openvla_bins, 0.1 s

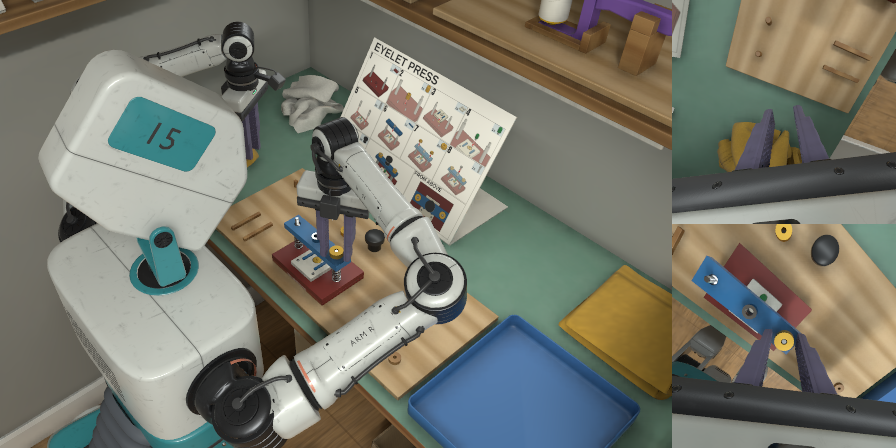R 1 50 1271, 1 72 69, 96 20 -21, 34. L -188 -167 1489, 1 72 69, -34 65 -68, 28. Base. Camera 1031, -1 -72 -69

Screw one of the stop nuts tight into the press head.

128 128 128 128 128 128 2 128 128 128 128 128 128 56 128 128 128
